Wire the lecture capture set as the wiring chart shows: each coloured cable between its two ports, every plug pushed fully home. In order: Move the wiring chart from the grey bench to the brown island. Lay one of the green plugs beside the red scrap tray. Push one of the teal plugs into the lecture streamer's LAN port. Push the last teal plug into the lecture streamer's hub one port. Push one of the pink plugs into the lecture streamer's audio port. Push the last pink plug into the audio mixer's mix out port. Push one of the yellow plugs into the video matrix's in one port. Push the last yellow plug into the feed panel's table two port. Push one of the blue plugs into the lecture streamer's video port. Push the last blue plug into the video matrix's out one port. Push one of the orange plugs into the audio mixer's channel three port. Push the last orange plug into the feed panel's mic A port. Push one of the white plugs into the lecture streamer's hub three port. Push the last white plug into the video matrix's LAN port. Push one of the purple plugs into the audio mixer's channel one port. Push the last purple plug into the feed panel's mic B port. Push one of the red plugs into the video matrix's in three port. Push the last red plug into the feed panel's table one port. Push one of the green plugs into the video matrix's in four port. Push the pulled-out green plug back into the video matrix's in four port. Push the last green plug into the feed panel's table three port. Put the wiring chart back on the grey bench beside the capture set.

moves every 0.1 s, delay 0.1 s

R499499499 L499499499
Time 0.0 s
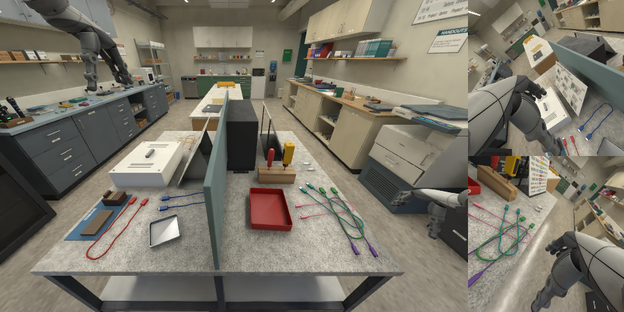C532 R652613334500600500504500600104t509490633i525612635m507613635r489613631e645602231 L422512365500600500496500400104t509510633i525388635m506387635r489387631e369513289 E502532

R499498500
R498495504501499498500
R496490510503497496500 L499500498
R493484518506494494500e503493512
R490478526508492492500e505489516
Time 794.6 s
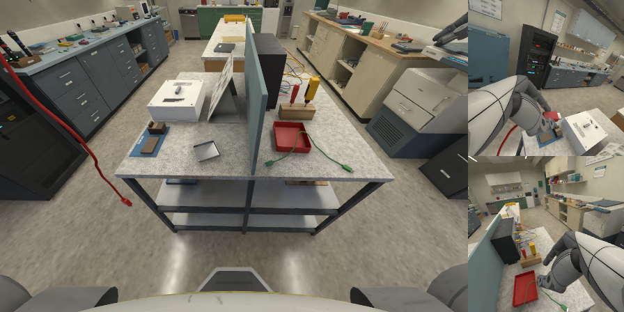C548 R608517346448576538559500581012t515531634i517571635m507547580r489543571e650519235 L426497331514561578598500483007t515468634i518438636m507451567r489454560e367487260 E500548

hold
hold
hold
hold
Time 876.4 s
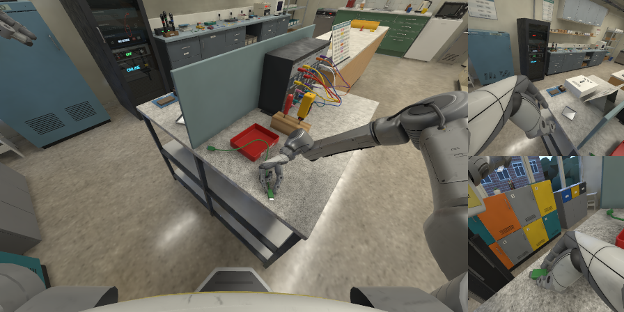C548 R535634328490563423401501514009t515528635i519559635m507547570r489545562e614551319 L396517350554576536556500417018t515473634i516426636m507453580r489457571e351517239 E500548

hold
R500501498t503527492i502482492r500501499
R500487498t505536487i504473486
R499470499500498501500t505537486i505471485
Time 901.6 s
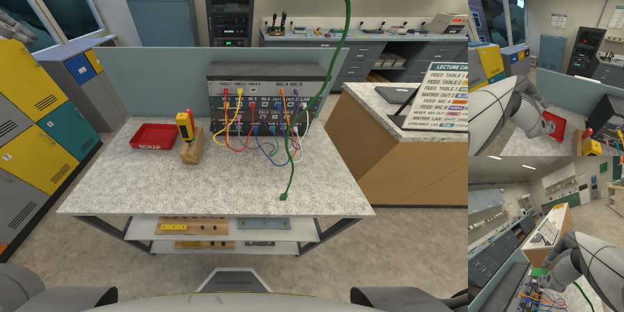C548 R542499336502557582600500498008t515530635i518561636m507548568r489547560e591455262 L396517351554576536556500417018t515473634i516426636m507453580r489457571e352517239 E500548

Rt502518495
Rt502518495
Rt502518495
Rt502518495
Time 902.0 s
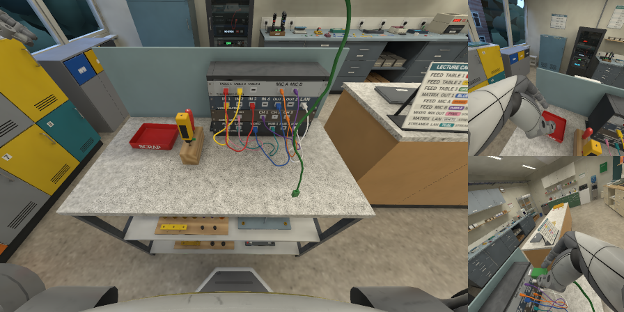C548 R542499336502557582600500498008t515530635i518561636m507548568r489547560e591455262 L396517351554576536556500417018t515473634i516426636m507453580r489457571e352517239 E500548

Rt502518495
Rt502518495
Rt502518495
Rt502518495
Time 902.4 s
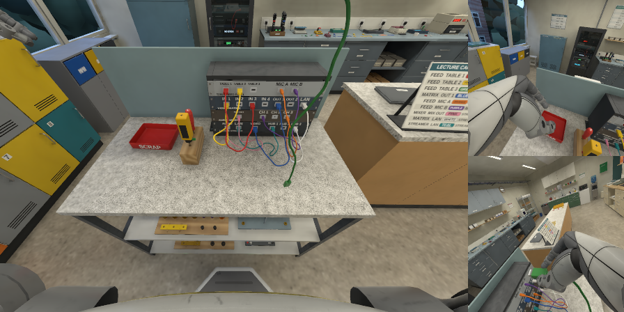C548 R542499336502557582600500498008t515530635i518561636m507548568r489547560e591455262 L396517351554576536556500417018t515473634i516426636m507453580r489457571e352517239 E500548

Rt502518495
Rt502518495
Rt502518495
Rt502518495
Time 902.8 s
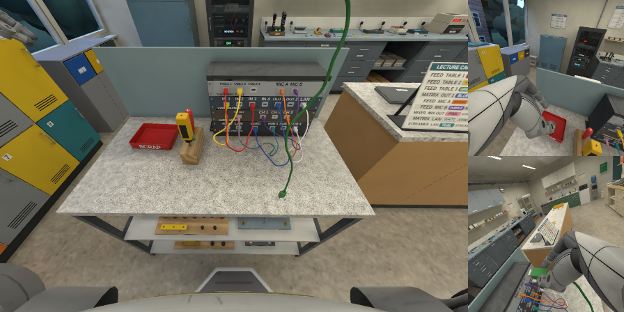C548 R542499336502557582600500498008t515530635i518561636m507548568r489547560e591455262 L396517351554576536556500417018t515473634i516426636m507453580r489457571e352517239 E500548

Rt502518495
Rt502518495
Rt502518495
Rt502518495
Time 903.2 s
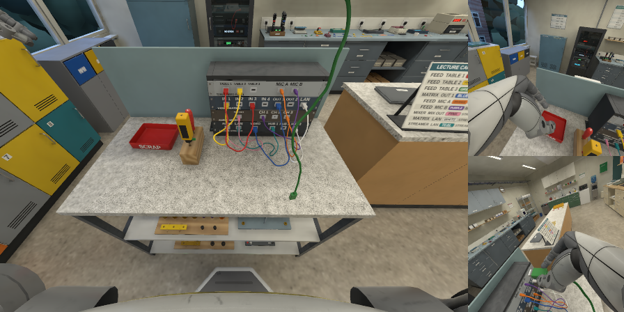C548 R542499336502557582600500498008t515530635i518561636m507548568r489547560e591455262 L396517351554576536556500417018t515473634i516426636m507453580r489457571e352517239 E500548

Rt502518495
Rt502518495
Rt502518495
Rt502518495
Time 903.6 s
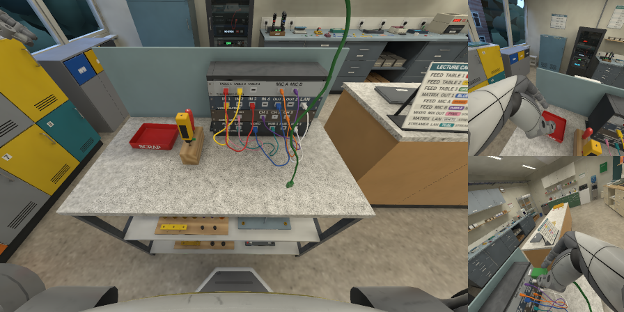C548 R542499336502557582600500498008t515530635i518561636m507548568r489547560e591455262 L396517351554576536556500417018t515473634i516426636m507453580r489457571e352517239 E500548

Rt502518495
Rt502518495
Rt502518495
Rt502518495
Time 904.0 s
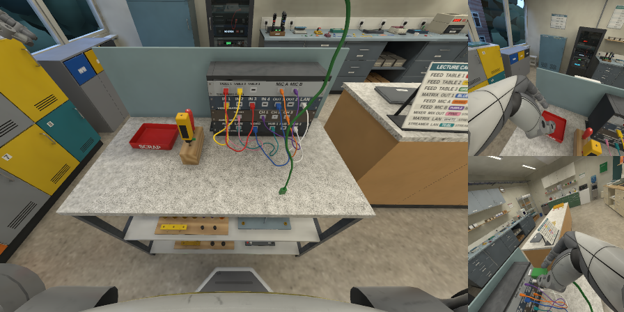C548 R542499336502557582600500498008t515530635i518561636m507548568r489547560e591455262 L396517351554576536556500417018t515473634i516426636m507453580r489457571e352517239 E500548

Rt502518495
Rt502518495
Rt502518495
Rt502518495
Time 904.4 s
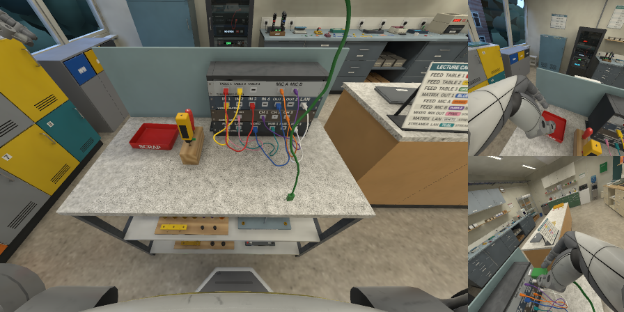C548 R542499336502557582600500498008t515530635i518561636m507548568r489547560e591455262 L396517351554576536556500417018t515473634i516426636m507453580r489457571e352517239 E500548

Rt502518495
Rt502518495
Rt502518495
Rt502518495
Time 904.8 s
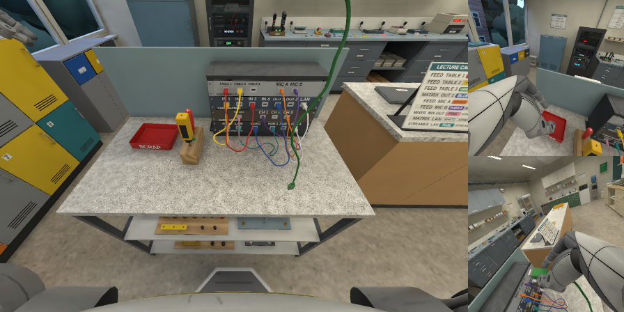C548 R542499336502557582600500498008t515530635i518561636m507548568r489547560e591455262 L396517351554576536556500417018t515473634i516426636m507453580r489457571e352517239 E500548

Rt502518495
Rt502518495
Rt502518495
Rt502518495
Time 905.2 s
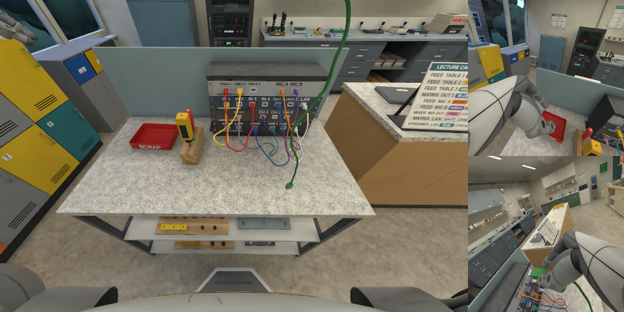C548 R542499336502557582600500498008t515530635i518561636m507548568r489547560e591455262 L396517351554576536556500417018t515473634i516426636m507453580r489457571e352517239 E500548

Rt502518495
Rt502518495
Rt502518495
Rt502518495
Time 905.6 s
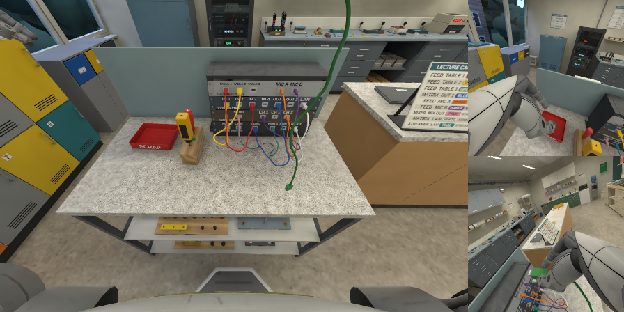C548 R542499336502557582600500498008t515530635i518561636m507548568r489547560e591455262 L396517351554576536556500417018t515473634i516426636m507453580r489457571e352517239 E500548

Rt502518495
hold
hold
R491498499500499500500
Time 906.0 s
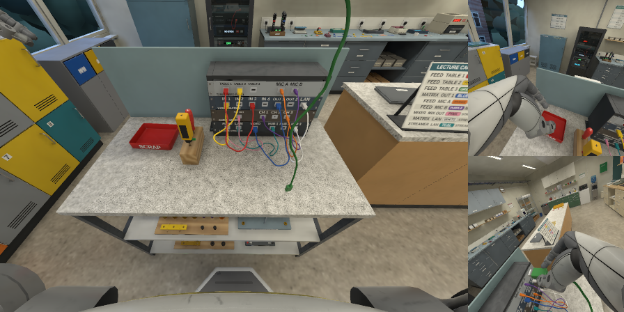C548 R542499336502557582600500498008t515530635i518561636m507548568r489547560e591455262 L396517351554576536556500417018t515473634i516426636m507453580r489457571e352517239 E500548

R480497500
R471496501500498500500
R468496501500498500500t502520494i502483493
R468497501500497500500t502518495i502485494
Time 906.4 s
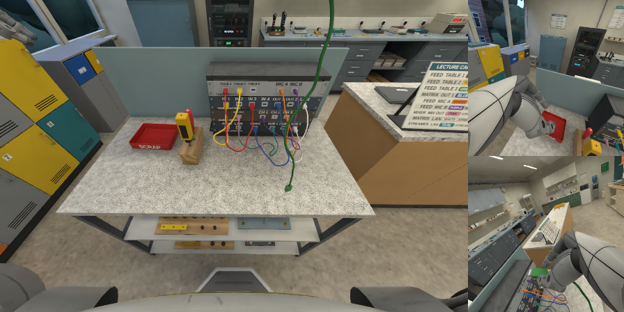C548 R535498337500557582600500499008t515530635i518561636m507548568r489547560e584454265 L396517351554576536556500417018t515473634i516426636m507453580r489457571e351517239 E500548

R467497501t502521494i503481493e469495505
R459497501500497501500t503524492i504478491e462495505
R449495501500496501500t503527491i505475489
R444495502500495500500t503530489i505472487
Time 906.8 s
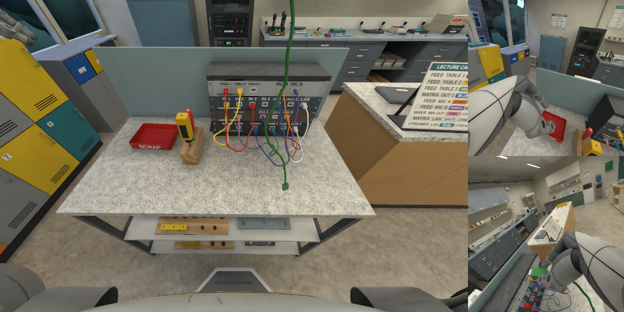C548 R519497338498558582600500503008t515531635i517561636m507548568r489547560e570451267 L397517351554576536556500417018t515473634i516426636m507453580r489457571e352517239 E500548

R444496503501495500500t504533487i506469484
R453497503501496500500t504534486i507468483
R463497501501497500500t504534486e466504503
R470498500500497501500t504534487e471504501
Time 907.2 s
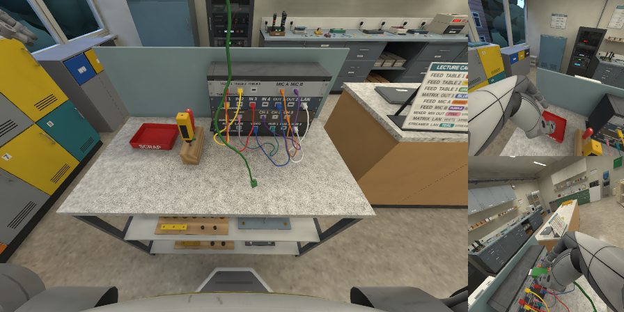C548 R497496340494558581600500508007t515531635i517561636m507548568r489547560e552452271 L397517351554576536556500417018t515473634i516426636m507453580r489457571e352517239 E500548

R471501500500497501500t504534487
R474518501501497500500t504534487
R480537501501497500500t504534486
R496552500t503534486i506469484
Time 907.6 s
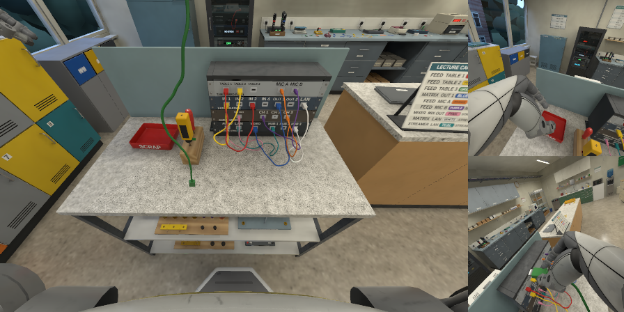C548 R482500341491557581599500511007t515531635i517560636m507548568r489547560e538455274 L397517351554576536556500417018t515473634i516426636m507453580r489457571e352517240 E500548

R514556499t503531488i506472486
R535552498t503534487i506469484e511504515
R549544498t503534486i506468483e522501512
R557537497t503534486e530500511
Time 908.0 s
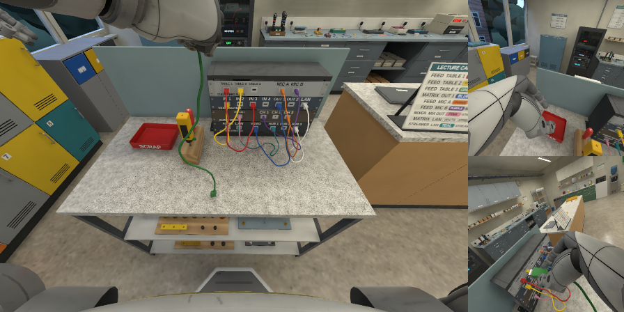C548 R490523341489557582599500513007t515531635i517561636m507548568r489547560e544457279 L397517351554576536556500417018t515473634i516426636m507453580r489457571e352517239 E500548

R559534497t503534487i506469484e533502512
R559533498t503534487e533503512
R558533499t504534487e531506513
R559534499t503534487e531508514
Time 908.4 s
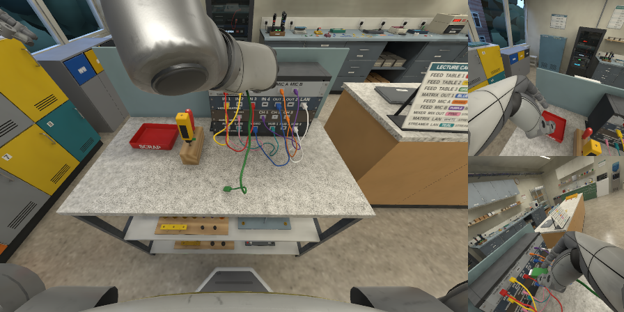C548 R510536340489556582599500514007t515531635i517561636m507548568r489547560e554457283 L397517350554576536556500417018t515473634i516426636m507453580r489457571e352517239 E500548

R560533499t503534487e532509514 L503499499
R560531499t503534487e533511514 L515497503500501499500
R559531501499502499500t503534487e533514515 L528497509499503498500
R549536508497504499500t503534487e522519523 L539511515495507493500
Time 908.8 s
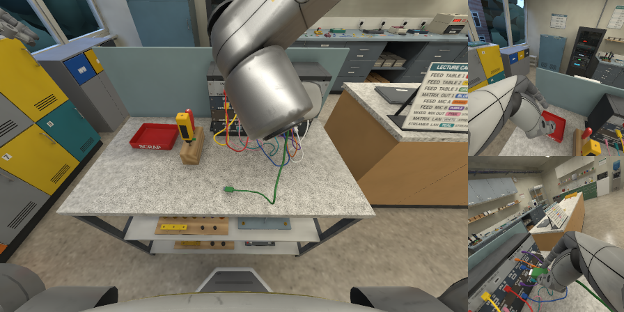C548 R535550340488557581599500514007t515531635i517561636m507548568r489547560e569461288 L399517351554576536555499417018t515473634i516426636m507453580r489457571e352517240 E500548

R533540518496505499500t503534487e507524532 L545527519491512488500
R501539529495506499500t503534487e482527540 L546538521489515485500
R473535538495506499500t503534487e464530541 L546541522488516484500
R462532544495506499500t503534487e460532539 L546543520487515485500
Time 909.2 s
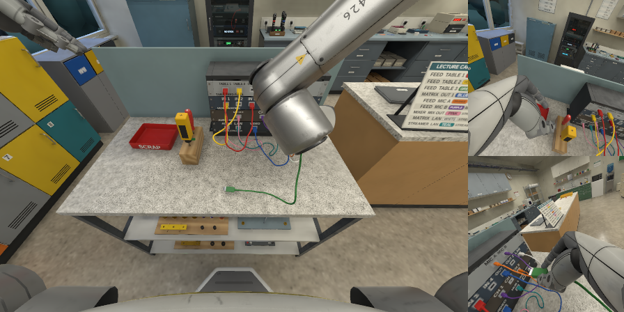C548 R547566347493561579600501508007t515531635i517561636m507548568r489547560e571470299 L416526358568571518541483410018t515473634i516426636m507453580r489457571e353513252 E500548

R466529547495505499500t503534487 L547543519486514486500
R479527553496505500500t503534487 L549542519486513487500
R491524558496504501500t503534487 L551542519485513488500
R500520558t502534487 L546539518486512490500
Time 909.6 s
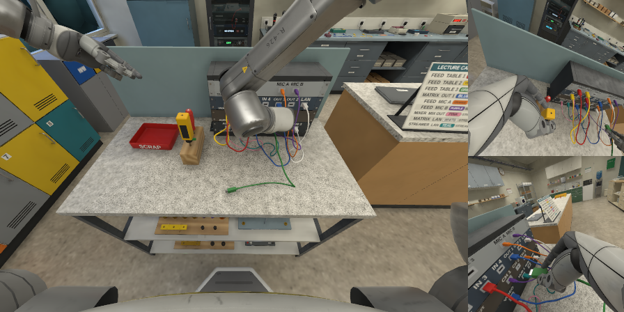C548 R535579366501567575600499500007t515531635i517561636m507548568r489547560e559483314 L437543365582557489517459410018t515473634i516426636m507453580r489457571e358514271 E500548

R505515553t502534487 L540535515488509493500
R508510543t502534487e501520513 L532528511492506496500
R509505533t502534487 L525521507496503498500
R509503523t502534487 L515511502
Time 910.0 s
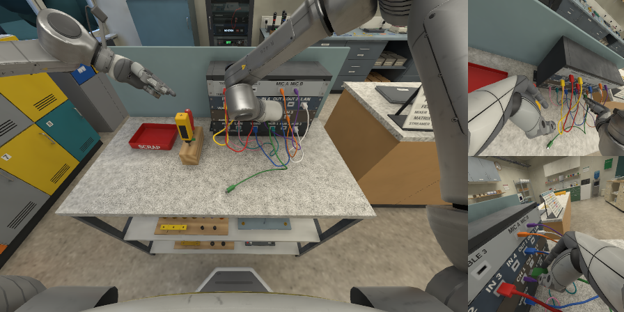C549 R536588389502569573600500498007t515531635i517561636m507548568r489547560e559495321 L454559371584544467499442419018t515473634i516426636m507453580r489457571e365521292 E500548

R508502516t502534487 L507504499
R505500509t502531489i506471486 L502500499500499500500
Rt500522493i504479491m500501499r500500499 L501499499
Rt500516495i503484493
